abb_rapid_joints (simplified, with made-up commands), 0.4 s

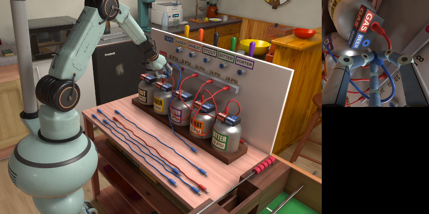R joints -17 31 98 -48 15 59, 645 148 273, 61 0 -79, 79 1 61, 10, tips 0 -12 145, 13 6 145, -13 3 144. Torso joints 311. Base. Camera -305 -945 844, 57 67 -47, 78 -63 3
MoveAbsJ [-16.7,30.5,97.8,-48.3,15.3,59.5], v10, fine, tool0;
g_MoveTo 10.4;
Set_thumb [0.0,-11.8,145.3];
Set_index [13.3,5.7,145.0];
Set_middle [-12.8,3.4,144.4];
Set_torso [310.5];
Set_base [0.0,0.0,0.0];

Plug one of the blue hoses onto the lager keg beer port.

MoveAbsJ [-16.5,32.3,97.7,-55.8,13.8,66.4], v80, fine, tool0;
g_MoveTo 0.0;
Set_thumb [0.0,0.2,138.3];
Set_index [-4.1,-2.4,135.0];
Set_middle [4.2,-2.6,135.4];
Set_base [0.2,0.0,0.0];
